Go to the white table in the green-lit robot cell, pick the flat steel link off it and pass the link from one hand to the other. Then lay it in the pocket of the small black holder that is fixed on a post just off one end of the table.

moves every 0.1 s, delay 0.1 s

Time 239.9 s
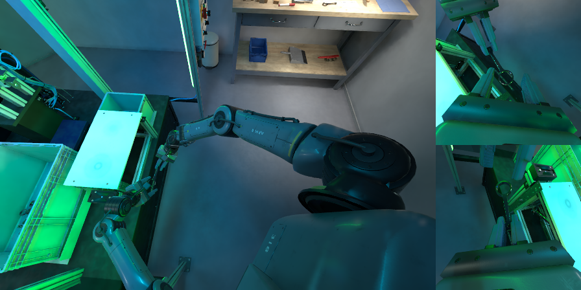C565 R423712313445567450417449523016e513610322 L421705290516583554547542422059e463640197

L498510505499500501500
L497513507
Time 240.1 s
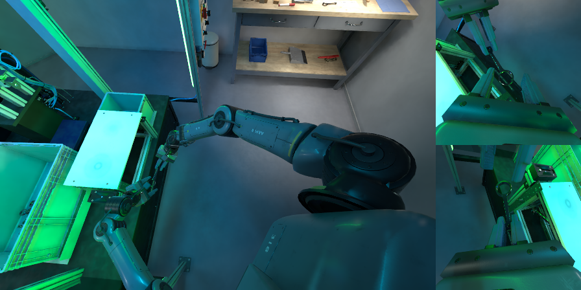C565 R423712313445567450417449523016e513610322 L421706291516583554547542422059e463639197

L497513507
R500500500 L498510505
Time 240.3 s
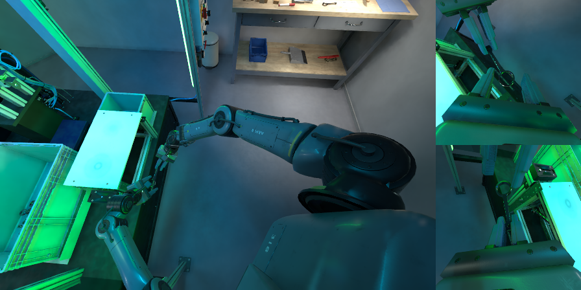C565 R423712313445567450417449523016e513610322 L420709292516583553546541422059e461638199

L499507503
L499504502
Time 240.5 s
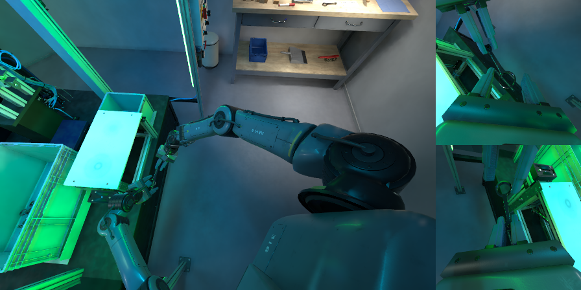C565 R423712313445567450417449523016e514611322 L420712293516583553546541422059e460637200

hold
hold
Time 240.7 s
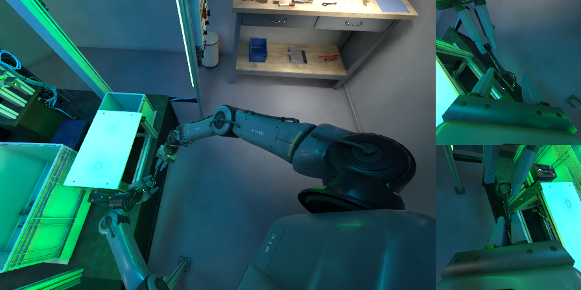C565 R423712313445567450417449523016e513611322 L419713294516583553546541422059e459636201

L500501500500501500460
L501501500500501500460
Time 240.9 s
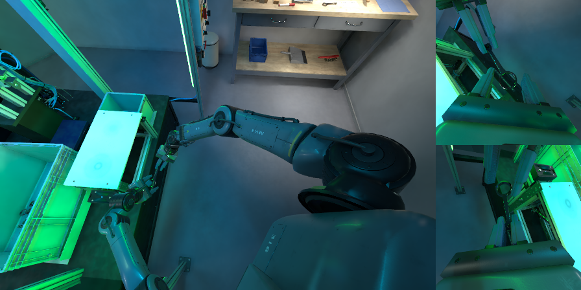C565 R423712313445567450417449523016e513611322 L419713294515583553546542422059e459636201

L500500500500500500460
hold
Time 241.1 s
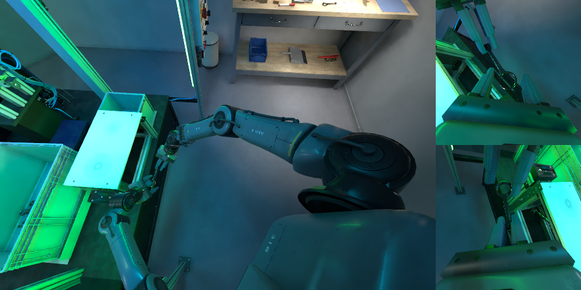C565 R423712313445567450417449523016e513611322 L419713294516583553545542421059e459636201

hold
L500500500500500500460
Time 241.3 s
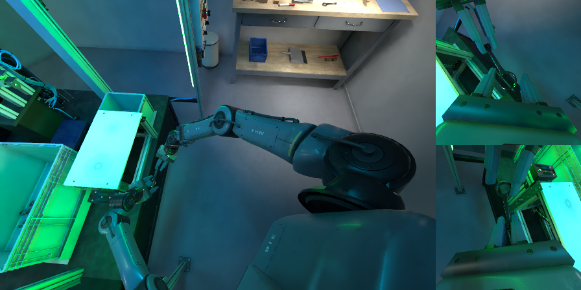C565 R423712313445567450417449523016e513611322 L419713294516583553546541421046e459636201

L500499500500500500490
L500499500500500500490
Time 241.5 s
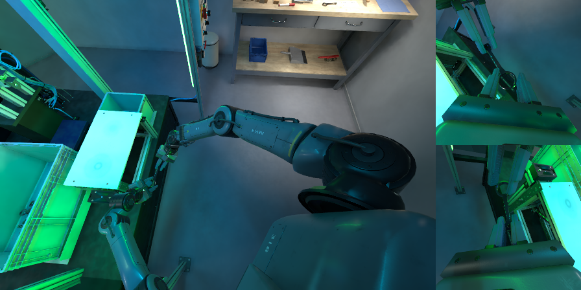C565 R423712313445567450417449523016e514611322 L419713294516583553546541421039e459636201

L500500500500500500490
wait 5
R500500500500500500524
hold
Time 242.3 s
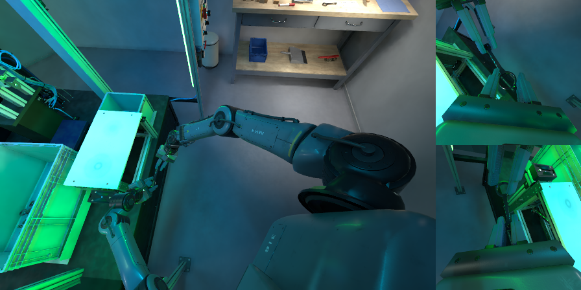C565 R423712313445567450417449523016e514611322 L419713294516583553546541421039e459636201

hold
hold
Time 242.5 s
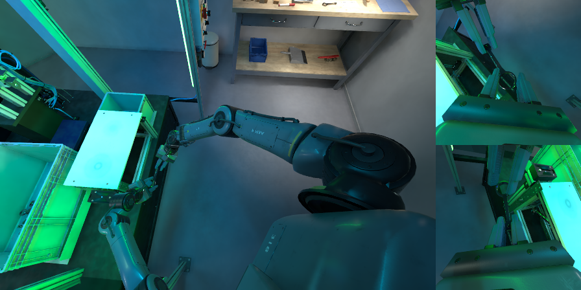C565 R423712313445567450417449523025e513611322 L419713294516583553546541421039e459636201

hold
hold
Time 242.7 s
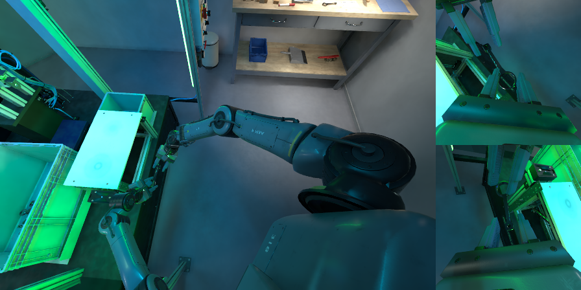C565 R423712313445567450417449523040e513611322 L419713294516583553546541421039e459636201

hold
R501499501
R503496503
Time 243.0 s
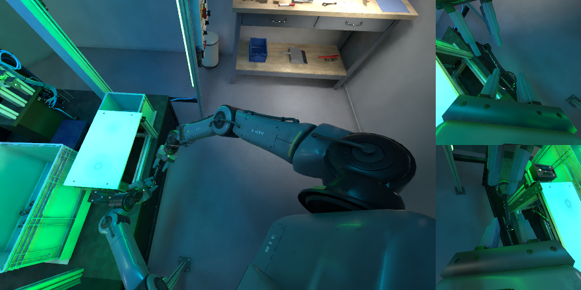C565 R423712313445567450417449523040e514611322 L419713294516583553546541421039e459636201

R507491507
R511486511 L497499501500498499500
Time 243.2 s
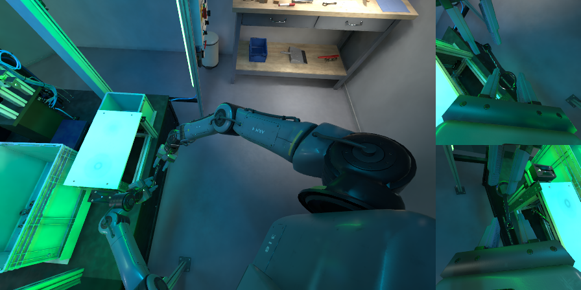C565 R424711313445567450417449523040e514610323 L419713294516583553546541421039e459636201

R513483514 L494499500501495499500
R510485512499501499500 L488498499502492498500
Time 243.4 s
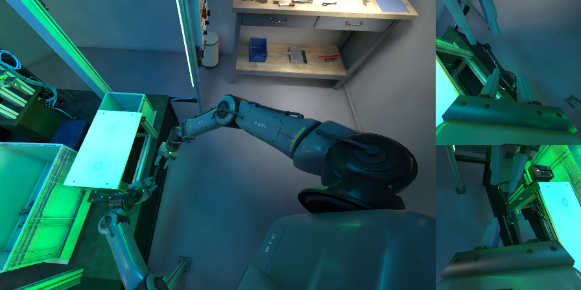C565 R427708316445567450417449523040e516606328 L418713294515583553548541422039e459636201

R506491507499501498500 L483498498502488496500
R501496502499501498500 L477496498503485496500
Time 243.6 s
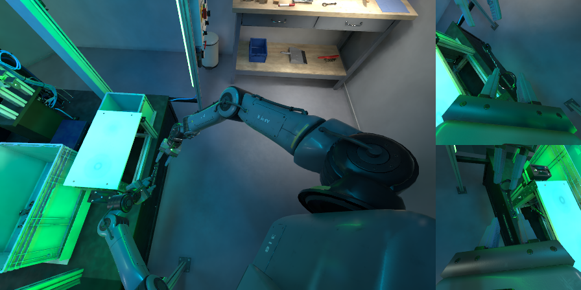C565 R429705319445567450417450524040e518602332 L416712293513582556554541427039e459636200

R498498501499502498500 L475496497503483495500
R498500501 L475497496503482495500
